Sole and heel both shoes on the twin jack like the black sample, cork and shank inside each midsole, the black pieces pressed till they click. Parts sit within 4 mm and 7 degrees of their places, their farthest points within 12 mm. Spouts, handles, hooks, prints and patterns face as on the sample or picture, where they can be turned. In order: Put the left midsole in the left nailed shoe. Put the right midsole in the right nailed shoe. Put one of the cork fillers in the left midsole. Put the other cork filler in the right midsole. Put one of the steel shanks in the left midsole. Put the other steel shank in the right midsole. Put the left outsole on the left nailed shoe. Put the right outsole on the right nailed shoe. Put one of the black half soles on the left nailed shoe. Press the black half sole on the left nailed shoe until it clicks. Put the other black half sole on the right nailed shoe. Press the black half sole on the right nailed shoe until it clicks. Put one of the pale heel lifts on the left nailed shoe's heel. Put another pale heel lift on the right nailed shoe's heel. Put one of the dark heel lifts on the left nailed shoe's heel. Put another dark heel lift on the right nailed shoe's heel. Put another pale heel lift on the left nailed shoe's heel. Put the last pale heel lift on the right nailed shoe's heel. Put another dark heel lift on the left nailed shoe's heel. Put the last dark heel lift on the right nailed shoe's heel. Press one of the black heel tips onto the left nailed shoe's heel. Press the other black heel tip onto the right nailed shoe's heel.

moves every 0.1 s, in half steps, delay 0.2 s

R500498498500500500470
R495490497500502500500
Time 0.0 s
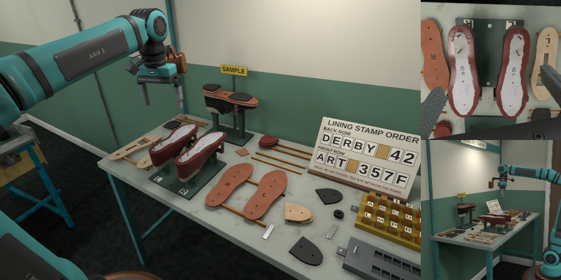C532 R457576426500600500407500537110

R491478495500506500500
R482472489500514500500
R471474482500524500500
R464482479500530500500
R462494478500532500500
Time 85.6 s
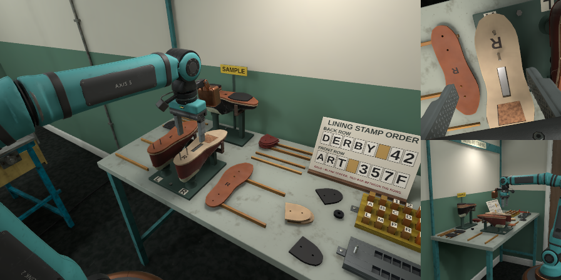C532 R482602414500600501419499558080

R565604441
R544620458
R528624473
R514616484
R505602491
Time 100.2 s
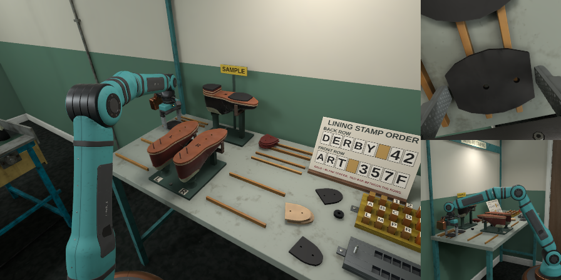C532 R439650538498600499441498419105

R502496498
R502486498
R502472498502500500500
R502456500
R502448500
R502450500
R502458498
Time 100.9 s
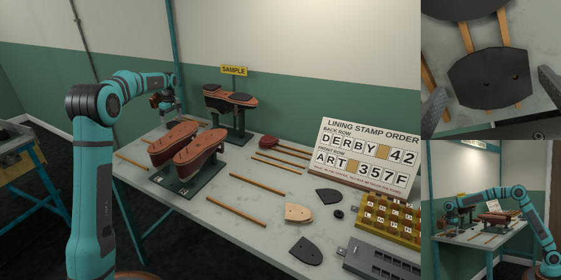C532 R439646538498600500441499419105

R500470498
hold
hold
hold
hold
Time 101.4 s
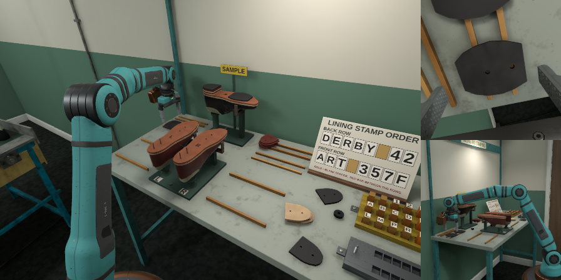C532 R439640539498600500441499419105

R501512496
R499526496
R499542496
R499546496
R500542498
R500532498
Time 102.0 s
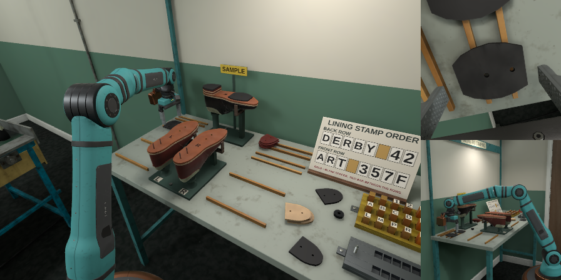C532 R439645538498600500441499419105

R500518498
hold
hold
hold
R500498498500498500483
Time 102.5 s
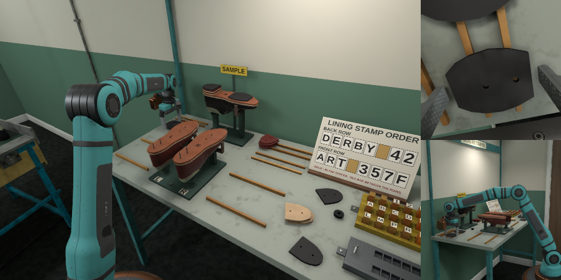C532 R439650538498600500441499419105

hold
hold
hold
hold
hold
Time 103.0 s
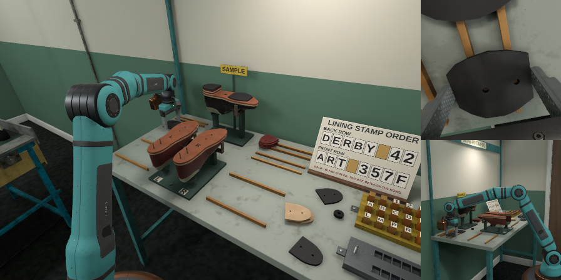C532 R439650538498600499441499419089

R503476495
R504452489
R513422468
R519402444
R529394416
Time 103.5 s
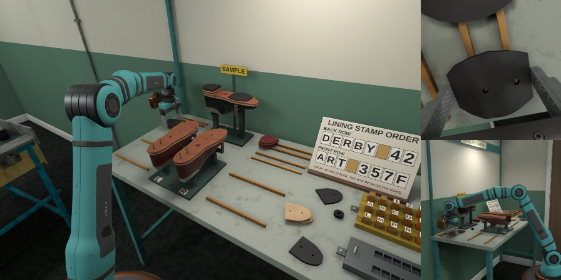C532 R439645537498600499441499419089

R534398397500502500500
R538404384
R539408378
R540412374
R540416372498500500500
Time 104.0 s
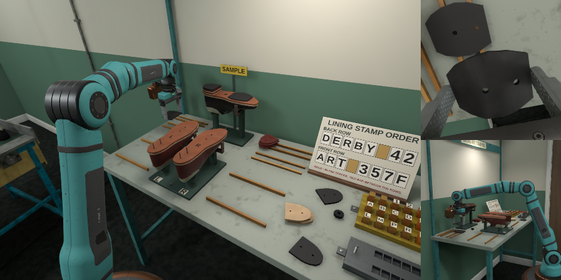C532 R446626518498600500441499419089

R542420370
R541426368
R545434365
R544444361
R548460358
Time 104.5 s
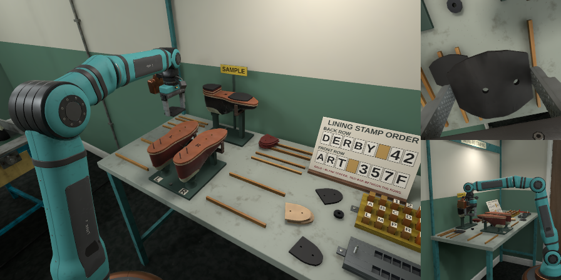C532 R455611493498600499441498419089

R546478359
R543502376498500500500
R534520397
R523534431
R514538459
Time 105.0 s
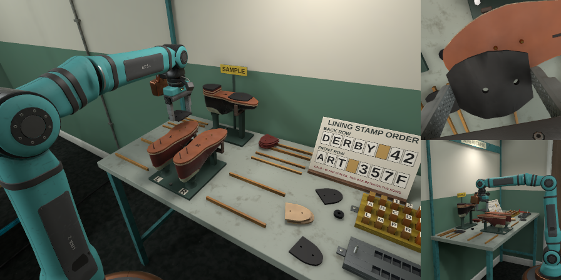C532 R464607468498600499441498419089

R505528481498500498500
hold
hold
hold
hold
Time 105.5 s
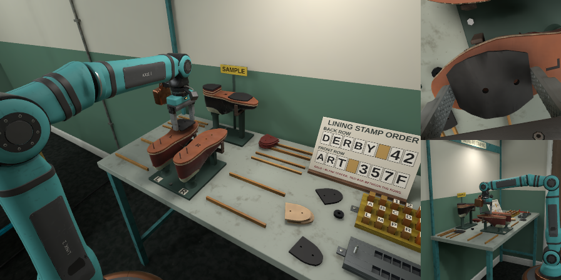C532 R466613463498600498441497419089

hold
R498498498
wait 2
R498500498
R496500499
R496504499502498500500
R498506498
R498510498
R500512498
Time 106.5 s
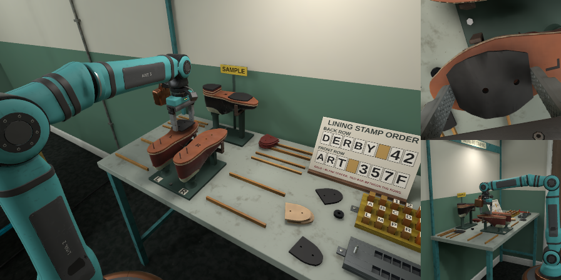C532 R466613463498600498441498419089

R500512498
hold
hold
hold
hold
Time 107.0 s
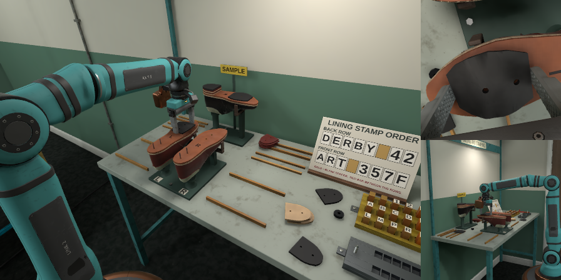C532 R466616463498600499442498419089

R498498500500500500512
hold
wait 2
R497492494
R492484491502500500500
R488478488504500497500
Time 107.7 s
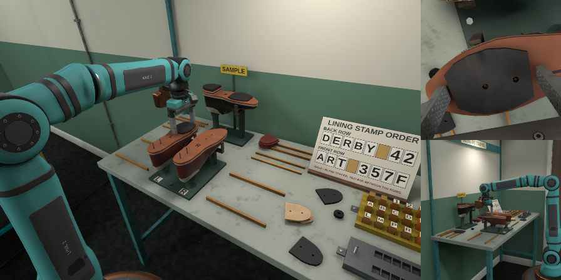C532 R466616463498600499442498419101

R488474486
R488480488
R493486493502500498500
hold
hold
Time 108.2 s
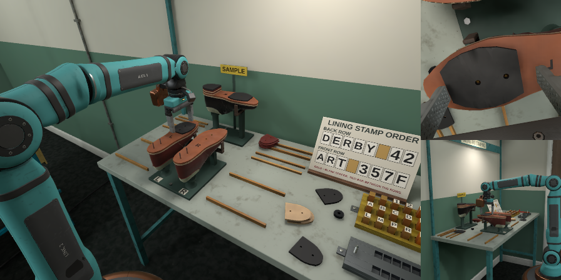C532 R464612461499600500442500419101

hold
R500498498500500500460
R500498498500500500460
R500498498500500500460
R498498498500500500460
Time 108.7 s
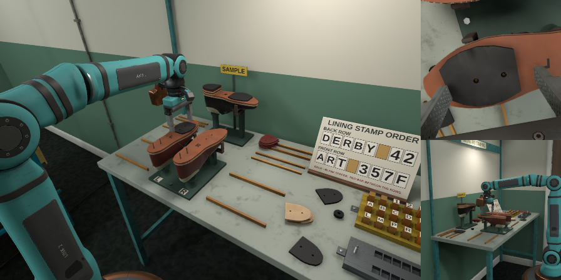C532 R464612461500600500442500419075

R498498498500500500462
hold
hold
hold
hold
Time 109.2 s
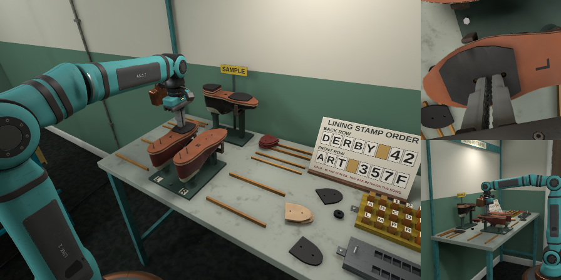C532 R464612461500600500442500419006

hold
R500500498
R500502498
R500506498
R500508498
R500510498
R500510498
R498510498
R498510498
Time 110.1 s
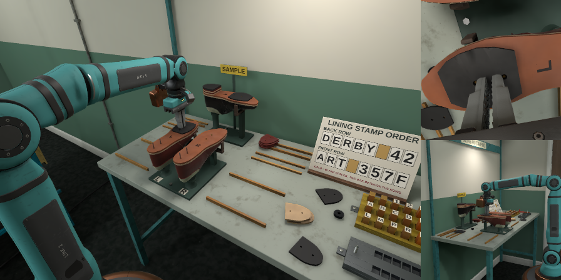C532 R464614461500600500442500419006

R498508498
R500510498
R500512498
R500514498
R500516498
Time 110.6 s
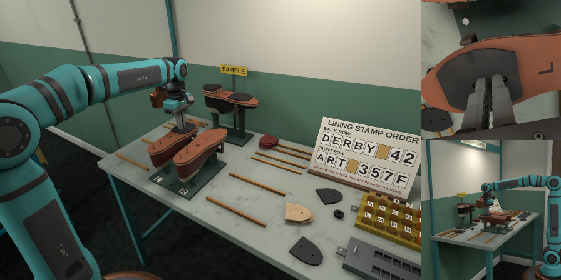C532 R464615461500600501442501419006

R500518500
R500520500
R500522500
R500522500
R500526500
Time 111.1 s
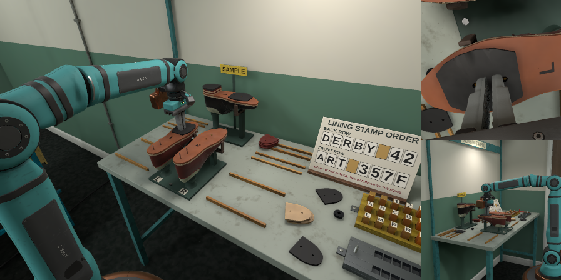C532 R463616461500600501442501419005

R500530500
R500534500
R500498498500500500500
hold
hold
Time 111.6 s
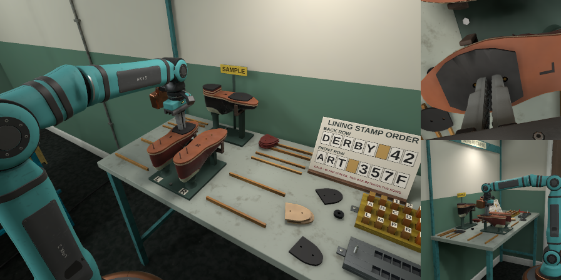C532 R464615461500600501442501419005

R498500498
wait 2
R498482502498500500500
R497464509498500500540
R498450535500500500540
R496450563500500500540
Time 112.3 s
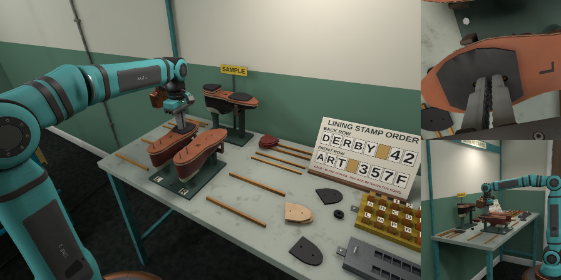C532 R464613462500600500442500419007

R494466598500502500540
R493484621500502500540
R493504633500502500536
R494522637
R495542634
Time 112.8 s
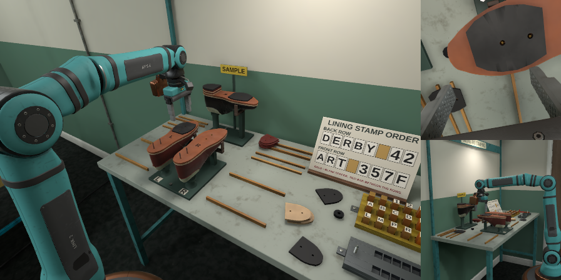C532 R462607480500600500441500419105

R497556630500498502500
R498568626
R499578620
R498586612502498500500
R498590600
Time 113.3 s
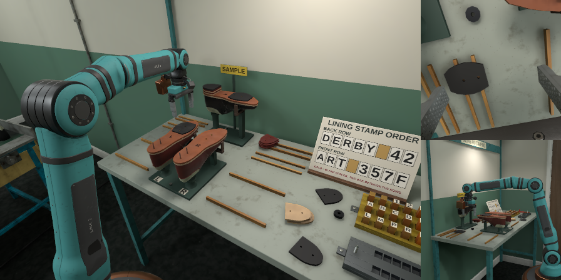C532 R462618506499600499441499419105

R497590580
R497584555
R499570531
R498552514
R499532504
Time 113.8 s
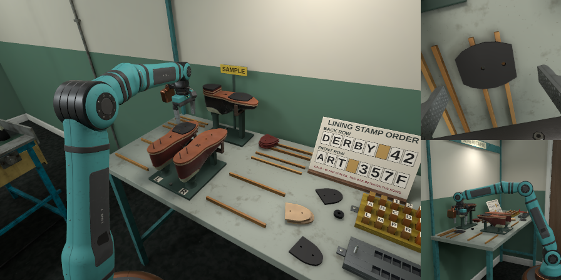C532 R461636521500600500442500419105

hold
hold
hold
hold
R500512498
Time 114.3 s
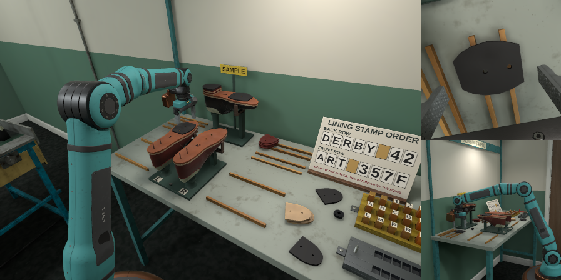C532 R461640522500600500442500419105

R502526500498502502500
R502542500
R502548502
R500544500500502502500
R500532498
R500518498
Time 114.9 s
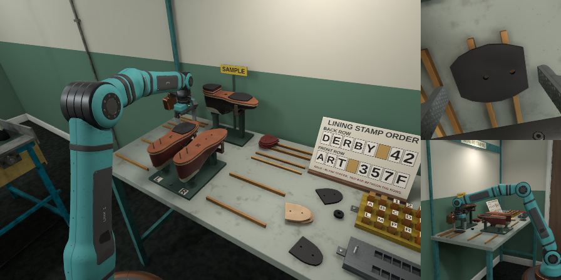C532 R461647522499600499441499419105

hold
hold
hold
R500498498500500500484
hold
